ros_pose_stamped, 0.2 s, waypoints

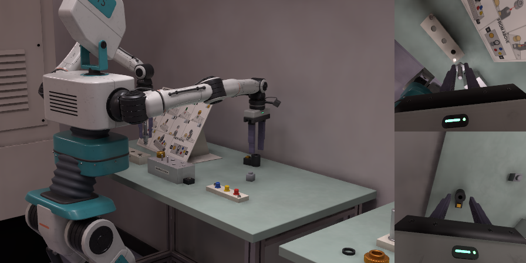R 648 -289 893, 0 0 -100, -99 -10 0, 58. L 353 55 947, 0 0 -100, 79 -62 0, 26. Base. Camera -1121 -1632 1462, 71 67 -22, 69 -73 0
right_pose: {position: {x: 0.6483, y: -0.2893, z: 0.8935}, orientation: {x: 0.742, y: -0.670, z: 0.000, w: 0.003}}
right_gripper: {position: 0.0581}
left_pose: {position: {x: 0.3526, y: 0.0551, z: 0.9471}, orientation: {x: -0.899, y: -0.437, z: -0.001, w: 0.001}}
left_gripper: {position: 0.0263}
base: {forward: 0.0000, left: 0.0000, turn_left: 0.000}

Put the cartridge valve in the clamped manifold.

right_pose: {position: {x: 0.6483, y: -0.2896, z: 0.8927}, orientation: {x: 0.741, y: -0.671, z: 0.001, w: 0.002}}
left_pose: {position: {x: 0.3463, y: 0.0036, z: 0.9551}, orientation: {x: -0.905, y: -0.426, z: -0.001, w: 0.001}}
left_gripper: {position: 0.0005}
base: {forward: -0.0001, left: 0.0001, turn_left: 0.000}
